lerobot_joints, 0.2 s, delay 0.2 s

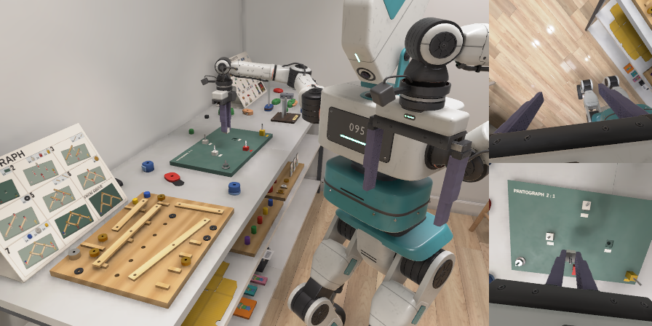R joints 84 126 -78 86 -87 98 21, 102 -706 897, 0 1 -100, -87 -50 -1, 21. L joints -9 138 37 105 -38 94 -143, 349 269 1106, 0 0 -100, 0 -100 0, 128. Torso joints 270. Base. Camera 884 574 1442, -51 -75 -43, -82 57 -2
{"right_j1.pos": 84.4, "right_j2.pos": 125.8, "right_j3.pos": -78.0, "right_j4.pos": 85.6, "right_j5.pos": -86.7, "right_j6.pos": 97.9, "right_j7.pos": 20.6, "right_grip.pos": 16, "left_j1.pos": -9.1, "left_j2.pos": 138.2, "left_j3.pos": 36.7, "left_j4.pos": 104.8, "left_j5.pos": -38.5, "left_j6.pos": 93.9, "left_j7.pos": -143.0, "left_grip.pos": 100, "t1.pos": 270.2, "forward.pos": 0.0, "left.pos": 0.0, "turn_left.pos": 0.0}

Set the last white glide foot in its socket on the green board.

{"right_j1.pos": 86.5, "right_j2.pos": 125.7, "right_j3.pos": -83.1, "right_j4.pos": 65.7, "right_j5.pos": -89.8, "right_j6.pos": 94.4, "right_j7.pos": -0.5, "right_grip.pos": 0, "left_j1.pos": -9.1, "left_j2.pos": 138.2, "left_j3.pos": 36.7, "left_j4.pos": 104.8, "left_j5.pos": -38.5, "left_j6.pos": 93.9, "left_j7.pos": -143.0, "left_grip.pos": 100, "t1.pos": 270.9, "forward.pos": 0.0, "left.pos": 0.0, "turn_left.pos": 0.0}
